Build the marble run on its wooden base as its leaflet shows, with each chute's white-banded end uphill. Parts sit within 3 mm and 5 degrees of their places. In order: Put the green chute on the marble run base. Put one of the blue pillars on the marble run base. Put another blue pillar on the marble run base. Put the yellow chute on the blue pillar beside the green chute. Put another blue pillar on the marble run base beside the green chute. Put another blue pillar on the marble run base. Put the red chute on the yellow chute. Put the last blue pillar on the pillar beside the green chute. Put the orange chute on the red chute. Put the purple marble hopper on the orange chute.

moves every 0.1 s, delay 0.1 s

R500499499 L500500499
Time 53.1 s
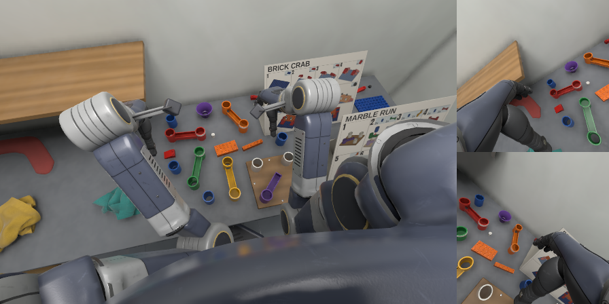C564 R529628341500600500469500595096t515488623i521606624m504606625r487607622l472604602e546633266 L449613318500600500531500405096t515512623i521394624m504394625r487393622l472396602e489616251

hold
Li501500500r500511501l500502501
Li502500500m501500500r500542494l502524507
L499499498i502500500m502500500r502563467l506554496
Lr503550448l507561468
Ll505538455
Ll501511465
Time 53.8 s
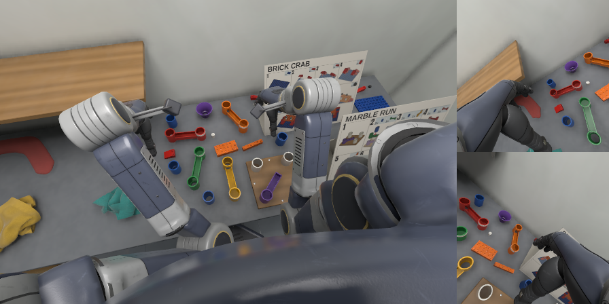C564 R529628341500600500469500595096t515488623i521606624m504606625r487607622l472604602e546633266 L449613318500600500531500405096t515512623i523394624m506394625r489457590l477451597e489616251

Ll500500486
L500500499t500499500i501502501m500501500r500499495l500499494
L507501495500502500500t500491501i500512501m500509500
L519504488500504500500t500489501i500514501m500512500
L527515484500506500500t500486501i500511500m500512500r500500499
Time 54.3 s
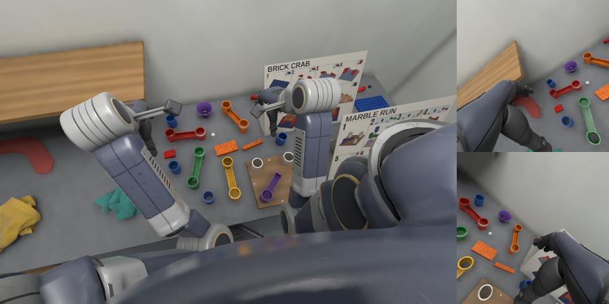C564 R529628341500600500469500595096t515488623i521606624m504606625r487607622l472604602e546633266 L451613318500600500530500405096t515509624i524399626m506396625r490460567l478462560e489616250

L530529482500509500500t500488500i500510499m500512500
L524535485500509500500t500494500i500504500m500510500
L514534490500507499500t500494500i500505500m500505500e459521464
L508532494500506499500i500502500m501500500e451517473
L506530496501506500500t500499500m500501500e429517484
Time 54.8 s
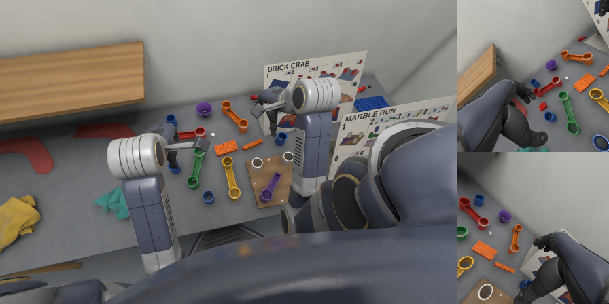C564 R529627341500600500469500595096t515488623i521606624m504606625r487607622l472604602e546633267 L464628311500600500517500401065t515494624i523414625m506414625r490460566l478461560e474628228

L505530497501506500500t500498500i500501500m500502500e413512493
L504531497500506499500t500499500m500502500e418502498
L503532496500506499500e436494497
L503540496500507500500e450490491
L503549497500509500500e464490486
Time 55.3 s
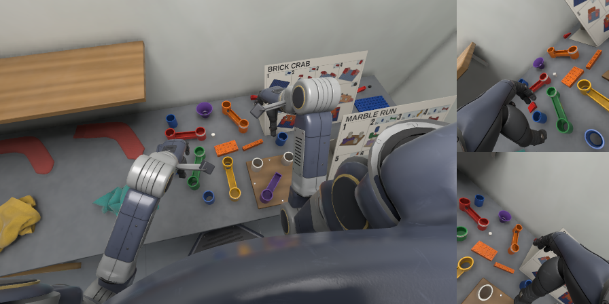C564 R529627341500600500469500595096t515488623i521606624m504606625r487607622l472604602e547633266 L467645309500600500505500400060t515491624i523416625m506415625r490460566l478461560e434632223

L502552497500509500500e480492483
R500500499 L501549497500509500500e493495484
L501538498500507500500e497497490
L501526499500505499500
L500513500
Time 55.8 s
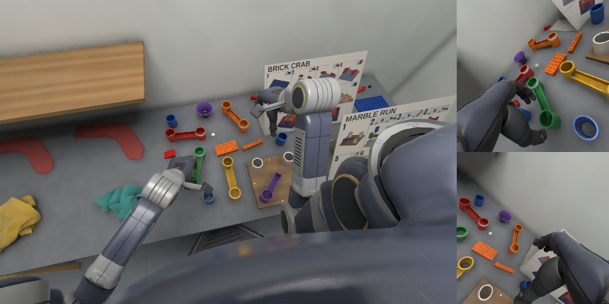C564 R529628341500600500469500595096t515488623i521606624m504606625r487607622l472604602e547633266 L468671308500600500489500401060t515491624i523416625m506415625r490460566l478461560e424628216

L499504500
hold
hold
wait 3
L501498499
hold
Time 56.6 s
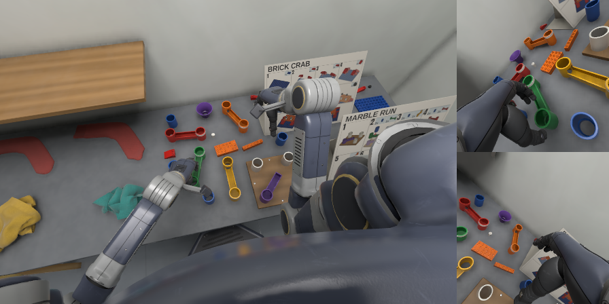C564 R529628341500600500469500595096t515488623i521606624m504606625r487607622l472604602e547633266 L468675308500600500487500401060t515491624i523416625m506415625r490460566l478461560e423628215

hold
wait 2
Ri501500500r500494501l500499500
Ri502500500m501500500r500467498l502482507
Rm502500500r502439474l505451500
Rm502500500r502446453l507438474
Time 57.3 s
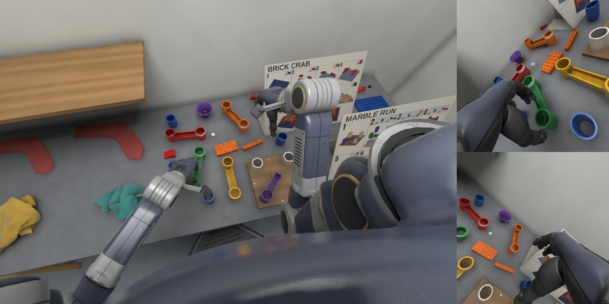C564 R529628341500600500469500595096t515488623i523605624m505606625r487583622l473593607e547633266 L468674308500600500487500401060t515491624i523416625m506415625r490460566l478461560e423628215

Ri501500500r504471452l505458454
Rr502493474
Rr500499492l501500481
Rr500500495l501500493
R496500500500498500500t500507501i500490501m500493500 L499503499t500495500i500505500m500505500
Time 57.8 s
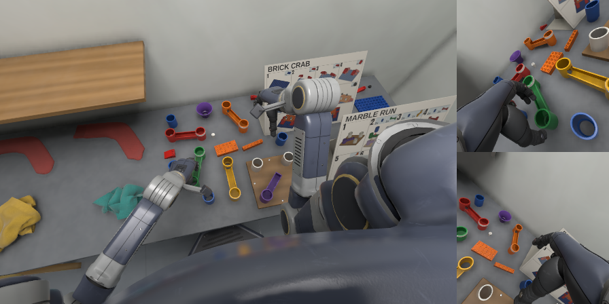C564 R529628341500600500469500595096t515488623i524605624m506606625r490540570l479539562e547633266 L468674308500600500487500401060t515491624i523416625m506415625r490460566l478461560e423628215

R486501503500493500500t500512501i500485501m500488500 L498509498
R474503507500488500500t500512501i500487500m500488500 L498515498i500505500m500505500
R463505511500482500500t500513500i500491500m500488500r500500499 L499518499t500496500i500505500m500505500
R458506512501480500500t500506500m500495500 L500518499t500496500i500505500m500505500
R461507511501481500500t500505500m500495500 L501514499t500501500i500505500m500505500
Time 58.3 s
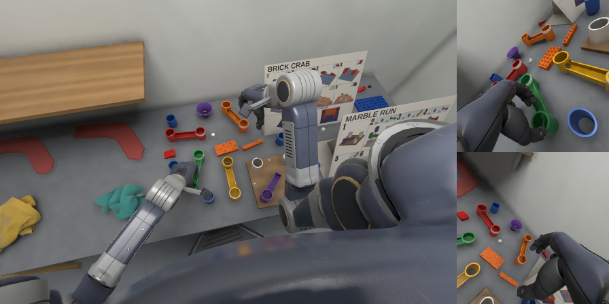C564 R516629345500600500449501586071t515504624i524588625m506590625r490540567l479539560e546632271 L467681308501600500487500401048t515486624i523423625m506423625r490460566l478461560e423628215

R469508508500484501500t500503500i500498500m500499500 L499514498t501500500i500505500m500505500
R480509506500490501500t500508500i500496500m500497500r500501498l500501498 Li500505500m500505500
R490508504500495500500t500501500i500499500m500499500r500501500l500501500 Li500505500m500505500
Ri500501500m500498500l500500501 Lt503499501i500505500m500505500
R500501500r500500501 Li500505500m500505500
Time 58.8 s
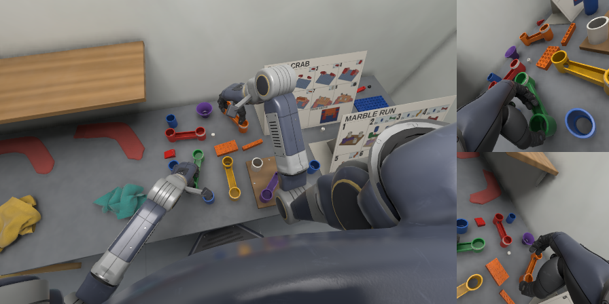C564 R504634349501600500432501573062t515510624i524585626m506587625r490541566l479540559e544631277 L468682308501600498487498401047t512493623i523431625m506431625r490460566l478461560e424628216

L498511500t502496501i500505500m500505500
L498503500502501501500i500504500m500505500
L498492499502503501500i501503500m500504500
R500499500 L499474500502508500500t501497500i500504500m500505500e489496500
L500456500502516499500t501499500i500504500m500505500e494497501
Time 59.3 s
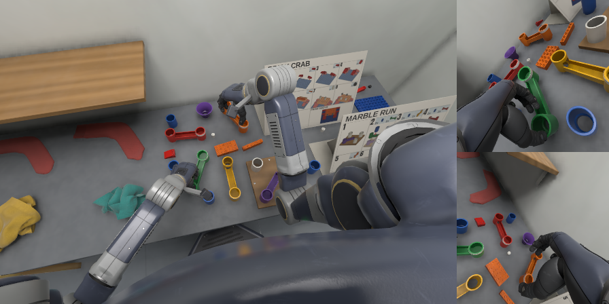C564 R504634349500600500432500573064t515508624i524586626m506586625r490540566l479539560e545631276 L467680308500600499484499401038t514492624i524439625m506439625r490460566l478461560e423628215

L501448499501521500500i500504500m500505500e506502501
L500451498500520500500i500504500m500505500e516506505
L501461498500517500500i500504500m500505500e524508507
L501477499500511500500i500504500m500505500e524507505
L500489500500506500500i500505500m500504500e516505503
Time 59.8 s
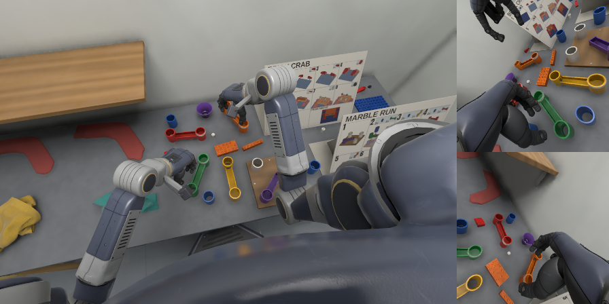C564 R504634349500600500432500573064t515508624i524586626m506586625r490540566l479539560e545631277 L467656308500600500452500412031t515492624i524445625m506447625r490460566l478461560e427629217

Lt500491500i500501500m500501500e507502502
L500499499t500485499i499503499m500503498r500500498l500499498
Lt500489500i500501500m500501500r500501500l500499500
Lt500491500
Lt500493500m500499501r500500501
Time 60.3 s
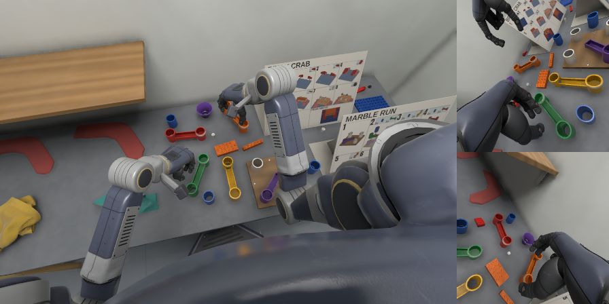C564 R504634348500600500432500573064t515508624i524586626m506586625r490540566l479539560e545631277 L467654308500600500449500414014t515479624i523449625m506450625r490460566l478461559e431631218

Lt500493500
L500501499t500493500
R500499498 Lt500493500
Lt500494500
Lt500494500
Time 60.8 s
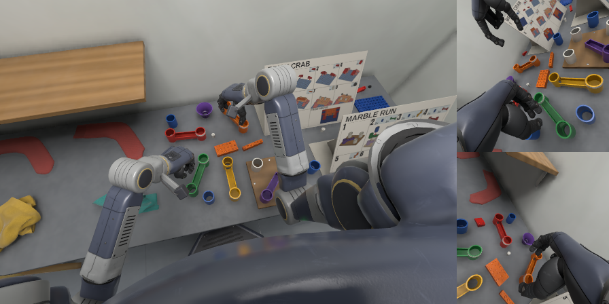C564 R504634348500600500432500573064t515508624i524586626m506586625r490540566l479539560e545631276 L467655308500600500450500414004t515468624i524449625m506450625r490460566l478460560e431631217

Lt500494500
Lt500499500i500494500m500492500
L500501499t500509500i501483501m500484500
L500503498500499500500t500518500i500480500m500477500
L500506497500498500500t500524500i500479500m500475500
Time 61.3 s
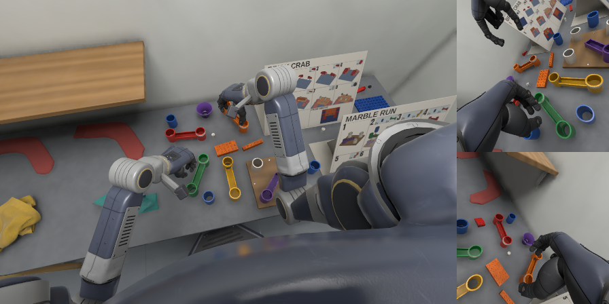C564 R504634348500600500432500573064t515508624i524586626m506586625r490540566l479539560e545631276 L467655308500600500450500414015t515469624i524439626m506438625r490460566l478460560e431630217

L500509496500497500500t500519500i499481500m500481500
L499511495500496500500i500487500
L499513494500495500500
L500515493501495500500
L500516493501494500500
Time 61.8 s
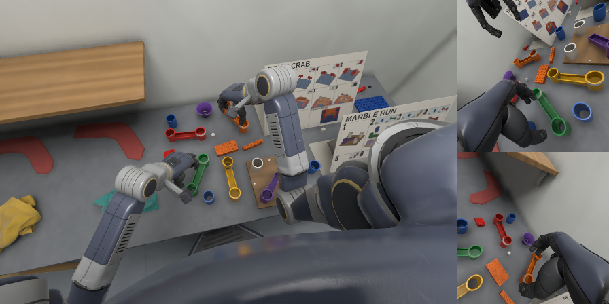C564 R504634348500600500432500573064t515508624i524586626m506586625r490540566l479539560e545631276 L467661306500600500456500410060t515491625i524416626m506416625r490460566l478460560e425628214

L499516493500494500500
L499516493500494500500
L500515494500495500500
L499514494500495500500
L500512495500496500500
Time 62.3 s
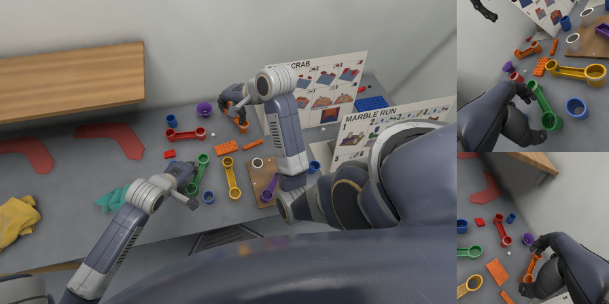C564 R504634348500600500432500573064t515508624i524586626m506586625r490540566l479539560e545631276 L466670303500600500466500406060t515491624i524416626m506416625r490460566l478460560e420626210

L500511495500497500500
L500508496500497500500
L500504497
L500502499
hold
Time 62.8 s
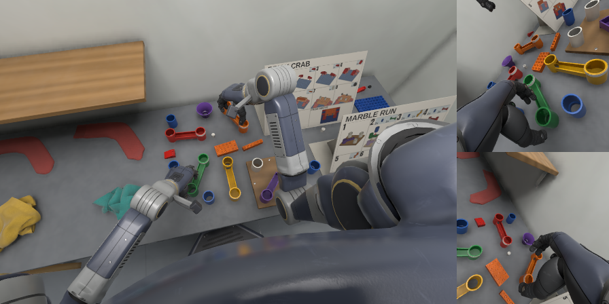C564 R504634348500600500432500573064t515508624i524586626m506586625r490540566l479539560e545631276 L466675301500600500471500404060t515491624i524416626m506416625r490460566l478460560e419625208

hold
hold
L501506499t500494500i500504500m500505500
L501513500
L501516500t500494500i500505500m500505500
L500517500t500496500i500505500m500505500e499500502
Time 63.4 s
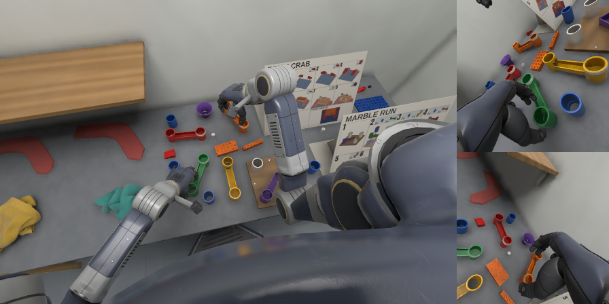C564 R504634348500600500432500573064t515508624i524586626m506586625r490540566l479539560e545631276 L466678301500600500471500404053t515487625i524419626m506419625r490460566l478460560e419625208

L500514500t500496500i500505500m500505500e498500502
L500510499t500496500i500506500m500505500
L500505499t500496500i500506500m500505500
Lt500496500i500506500m500505500
Lt499500500i500503500m500505500
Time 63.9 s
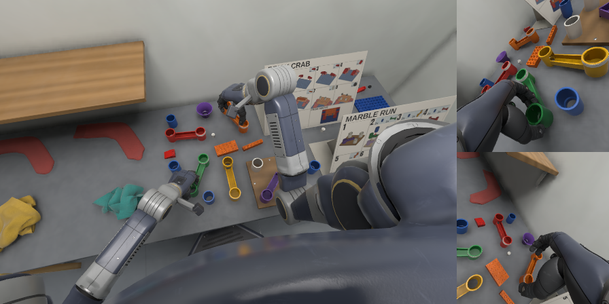C564 R504634348500600500432500573064t515508624i524586626m506586625r490540566l479539560e545631276 L466684301500600500471500404039t516481625i524427626m506426625r490460566l478460560e419625209

Lt500497499m500501499
Lt500492499i499503499m500502499r500500498l501500498
L501498499t501487498i499505499m500503499r500500497
L501488499500502500500i499506499m500505499r500500497l501500497
L502476498500507500500t501487498i499507499m500506499r500500497
L508463495501515500500t501488498i499508498m500507498r500500497l500500498
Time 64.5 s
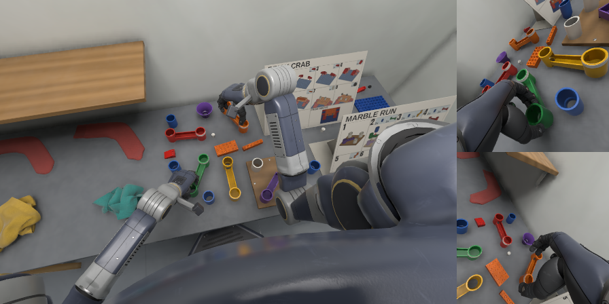C564 R504634348500600500432500573064t515508624i524586626m506586625r490540566l479539560e545631276 L466682301500600500470500405036t515480624i524428626m506428626r490460564l479460558e419625209

L515455491500522500500r500500497l500500498e487497510
L522454487500525500500r500500497l500500498e493500514
R501500499 L529458483500525500500e509507511
L531466481500523500500r500499497l500499498e520511508
L529476482500521500500e524511507
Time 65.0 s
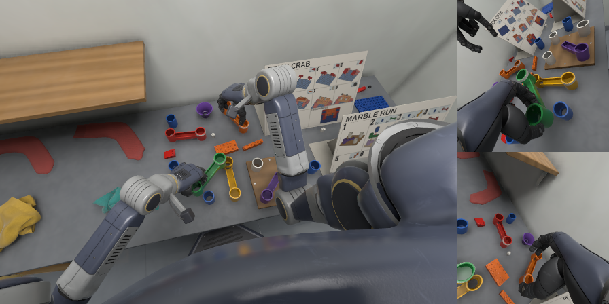C564 R504634348500600500432500573064t515508624i524586626m506586625r490540566l479539560e545631276 L476660296500600500436500423036t515480624i524429625m506429625r491460559l479460554e417625213

L521489487500515500500e517507505
L513500493500508500500r499499499l500499498
L506504496499504500500
hold
L500500499500500499500r500499499
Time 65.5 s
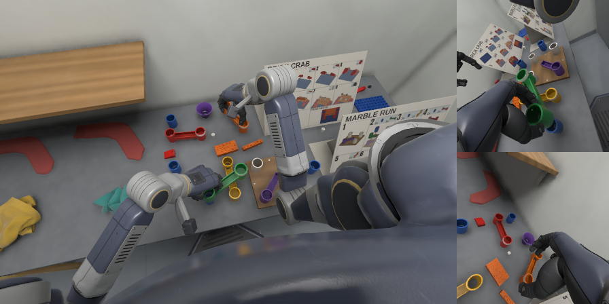C564 R504634348500600500432500573064t515508624i524586626m506586625r490540566l479539560e545632276 L485655290499600500419499441036t515480624i524429625m506429625r490459557l478459552e423628216

hold
hold
B500500499
B500497491
B500491477
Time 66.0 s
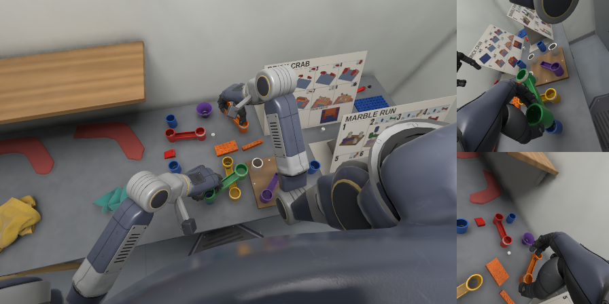C564 R504634348500600500432500573064t515508624i524586626m506586625r490540566l479539560e545632276 L485655290500600500419500441036t515480624i524429625m506429625r490458556l478458551e423628216

B500485461
B500480448
B499476438
B499474433
B499474432
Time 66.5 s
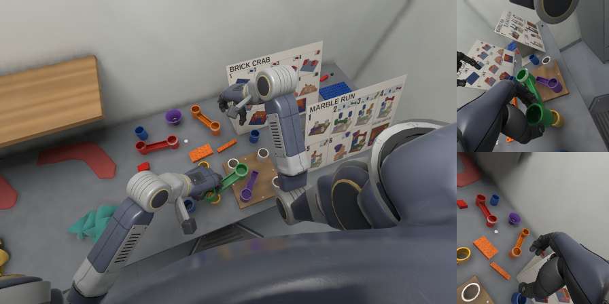C564 R504634348500600500432501573064t515508624i524586626m506586625r490540566l479539560e542631276 L486655290500600500419500441036t515480624i524429625m506429625r490458556l478458551e422628213

B499476435
B499479443
B500483454
B500488468
B500494485
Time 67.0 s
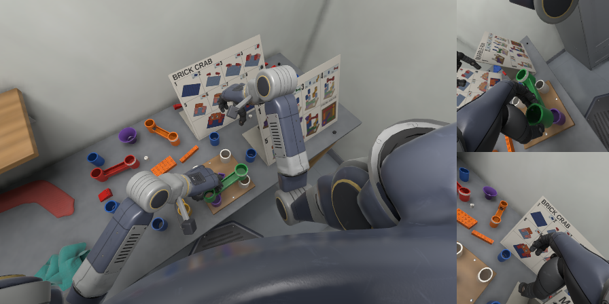C564 R504634348500600500432500573064t515508624i524586626m506586625r490540566l479539560e543632276 L485655290500600500419500441036t515480624i524429625m506429625r490458556l478458551e421628214

hold
hold
hold
hold
hold
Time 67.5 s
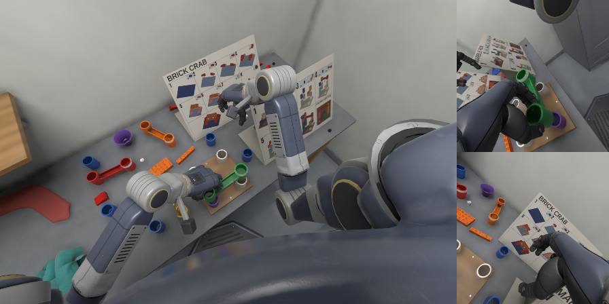C564 R504634348501600500432500573064t515508624i524586626m506586625r490540566l479539560e545632276 L485655290500600500419500441036t515480624i524429625m506429625r490458556l478458551e423628216

hold
hold
hold
R491509502 L501500499
R481520506 L502502500
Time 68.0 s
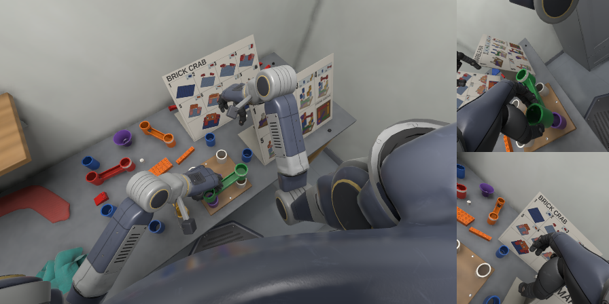C564 R504634349500600500432500573064t515508624i524586626m506586625r490540566l479539560e545632276 L485655290500600500419500441036t515480624i524429625m506429625r490458556l478458551e423628216

R472532510 L502512500
R467541513 L502520500
R465547512 L501519499501501500500
R468549511501501501500 L500514499
R476549508
